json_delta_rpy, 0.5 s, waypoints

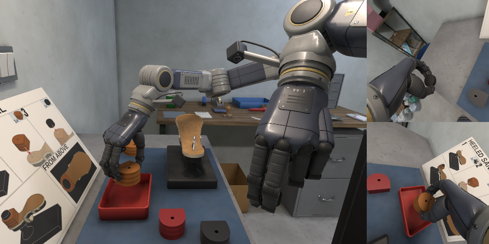R 628 41 967, -1 0 -100, 67 74 0, 50, tips 15 13 124, 24 77 125, 6 78 125, -10 42 56, -22 42 51. L 404 293 1079, 0 0 -100, -53 -85 0, 31, tips 15 -24 124, 24 -69 125, 7 -70 125, -10 -43 56, -22 -42 51. Base. Camera 538 547 1252, -8 -95 -31, -100 7 4

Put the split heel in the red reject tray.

{"right": {"position": {"x": 0.8, "y": 0.4, "z": -14.9}, "rotation": {"roll": 0.2, "pitch": -0.4, "yaw": 2.5}, "grip": 0.37, "thumb": {"thumb_x": 1.1, "thumb_y": 22.4, "thumb_z": -3.9}, "index": {"index_x": -1.2, "index_y": -12.0, "index_z": -2.0}, "middle": {"middle_x": -0.3, "middle_y": -12.1, "middle_z": -2.9}, "ring": {"ring_x": -0.5, "ring_y": -0.5, "ring_z": 0.5}, "little": {"little_x": 0.6, "little_y": -0.9, "little_z": 0.7}}, "left": {"position": {"x": -0.2, "y": -0.2, "z": 0.2}, "grip": 0.17, "thumb": {"thumb_x": 1.0, "thumb_y": -9.3, "thumb_z": -2.0}, "index": {"index_x": -0.9, "index_y": 5.2, "index_z": -1.1}, "middle": {"middle_x": 0.0, "middle_y": 4.0, "middle_z": -1.1}, "ring": {"ring_x": -0.2, "ring_y": 0.2, "ring_z": -0.2}, "little": {"little_x": 0.4, "little_y": 0.0, "little_z": -0.1}}, "base": {"forward": -0.1, "left": -0.1, "turn_left": 0.0}}
